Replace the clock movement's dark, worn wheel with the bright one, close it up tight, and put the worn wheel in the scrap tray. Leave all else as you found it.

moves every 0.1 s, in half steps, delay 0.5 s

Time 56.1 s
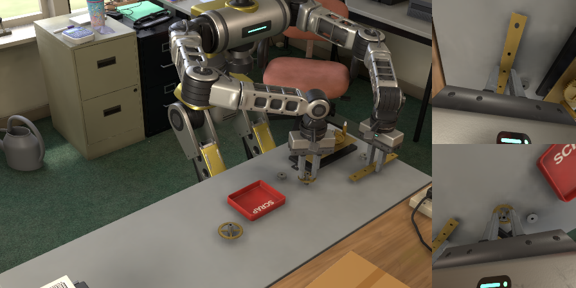C533 R561711535500600501401500489024e490644535 L611715552500600500437500578022e614652624

R523454550
R531460571
R536464582e545474513
R539466589
R540468591
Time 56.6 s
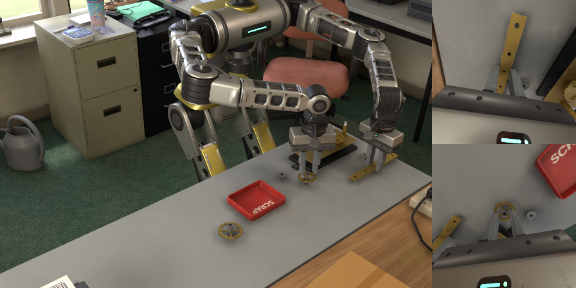C533 R562705537500600501401500489024e491642535 L611715552500600500437500578022e614652624

R537474581
R530482569500500500500
R521504548
R511534526
R504548509
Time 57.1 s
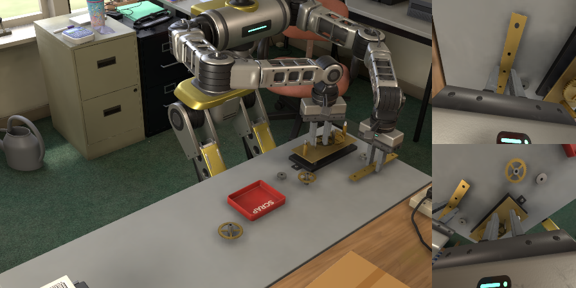C533 R573695559500600500401500489024e503636539 L611715552500600500437500578022e614652624

R500544502
R500528500
R500512500
hold
hold
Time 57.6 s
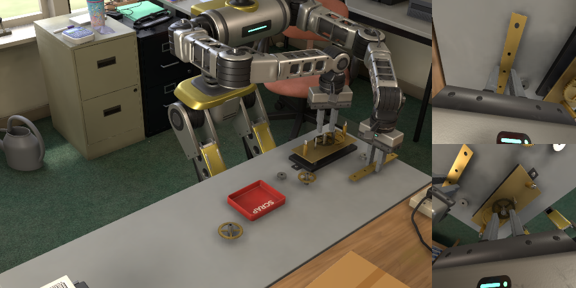C533 R578700570500600500401500489024e511637542 L611715552500600500437500578022e614652624

R500500500500500500476
hold
hold
R500500500
hold
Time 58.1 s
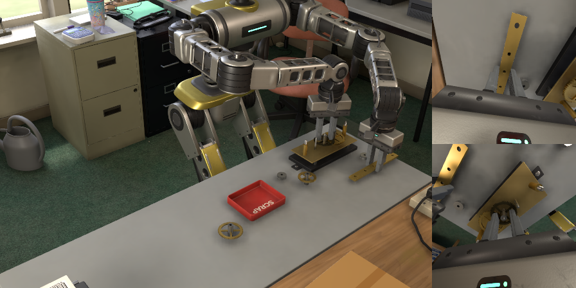C533 R578702570500600500401500489024e512639542 L611715552500600500437500578022e614652624

hold
R500478500
R500456500
R500438500
R498434499
R492434492
R482442480
R464468458
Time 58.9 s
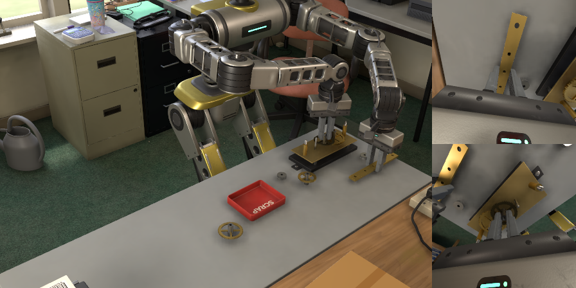C533 R578699570500600500401500489011e511637542 L611715552500600500437500578022e614652624

R447496439
R436514428
R433522424e419508475
R431524425
R433524424
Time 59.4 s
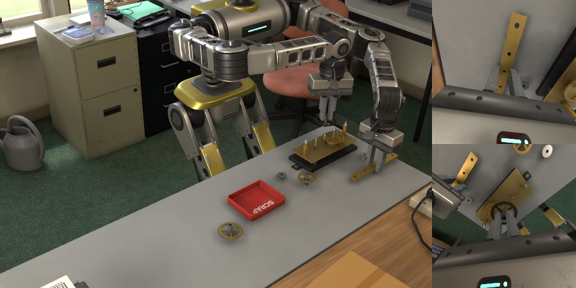C533 R573683565500600500401500489011e505630540 L611715552500600500437500578022e614652624

R432526422
R431526423
R431524423
R432524422
R432524422
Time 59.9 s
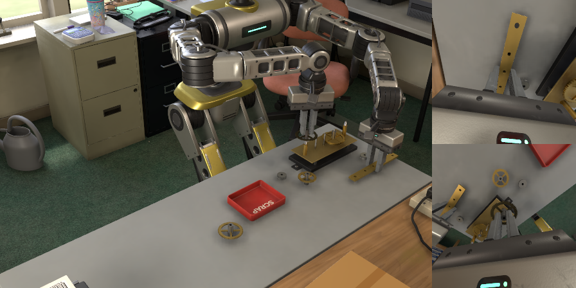C533 R557687547501600501401501489011e483634534 L611715552500600500437500578022e614652624

R435524426
R445520438
R459518453e473498507
R477522473e486502503 Le500498500
R493524489e494506501
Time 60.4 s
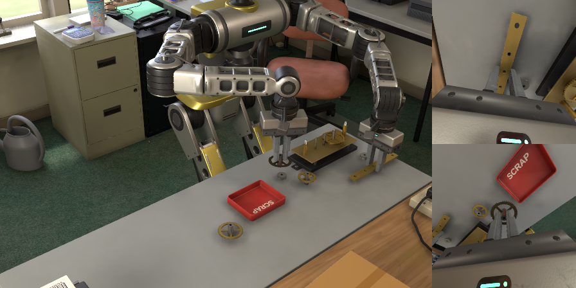C533 R538694526500600501401500489011e464639535 L611715552500600500437500578022e614652624

R500518500e498502500
Re500502500
hold
hold
R500520500
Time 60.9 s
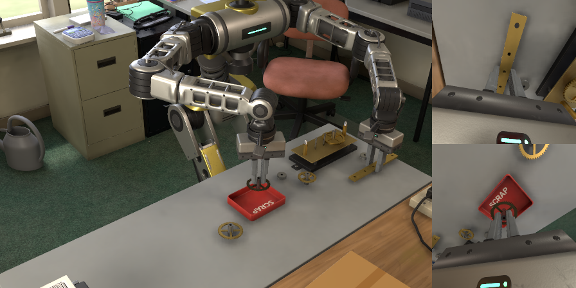C533 R526701513500600501401500489011e458640536 L611715552500600500437500578022e614652624

R498538500
R498538500
R500526500
R500514500
hold
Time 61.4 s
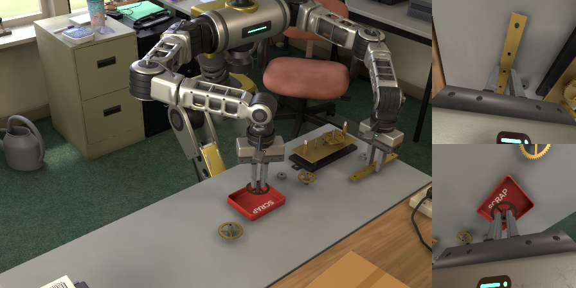C533 R527703513500600500401500489011e458641536 L611715552500600500437500578022e614652624

hold
R500502500500500500513
hold
hold
hold
